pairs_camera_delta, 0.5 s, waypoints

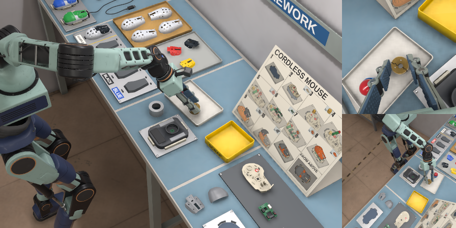R 83 -38 1745, 55 52 65, 7 75 -66, 38. Camera 1334, 0 -66 -75

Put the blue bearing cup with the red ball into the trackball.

position x=+0 y=-1 z=-1 grip=+18
